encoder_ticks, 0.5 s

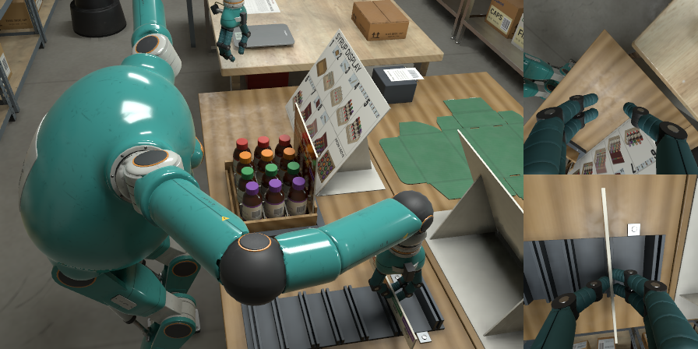R joints 123 95 -98 98 102 -75 27, 529 -408 70, 8 0 -100, 100 0 8, 0, tips 0 -8 145, 12 8 147, -12 8 146. L joints 137 124 -82 130 -64 104 79, 316 395 193, 0 0 -100, 75 66 0, 35, tips 0 26 146, 12 -26 147, -12 -25 146. Torso joints 365. Base. Camera 174 -882 856, 13 73 -67, 99 -16 1
3445,3128,928,3163,3211,1190,2354,0,0,-8,145,12,8,147,-12,8,146,3602,3463,1111,3528,1323,3235,2945,35,0,26,146,12,-26,147,-12,-25,146,365,0,0,2048

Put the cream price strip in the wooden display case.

3445,3130,928,3165,3210,1190,2355,0,0,1,141,12,0,144,-12,3,143,3603,3464,1111,3529,1323,3236,2945,35,0,26,146,12,-26,147,-12,-25,146,365,-96,-9,2048
